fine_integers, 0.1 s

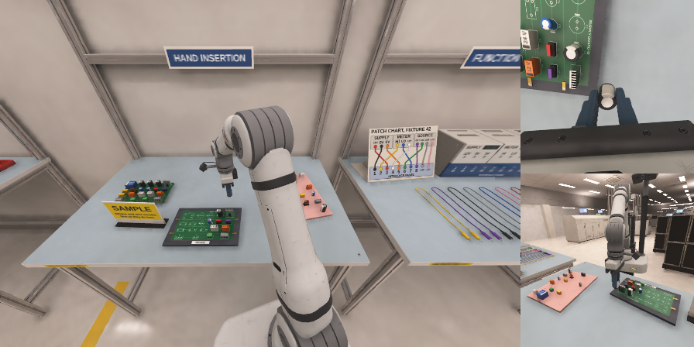R 600 87 108, 0 0 -100, 100 -7 1, 23. Base. Head -17 38. Camera 6 124 658, 75 -24 -61, -30 -95 0
59955,8744,10838,22936,21377,10,2323,0,0,0,-3037,6597

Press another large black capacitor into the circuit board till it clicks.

58106,13829,10611,23247,21104,125,40,-1,1,-4,-3034,6597
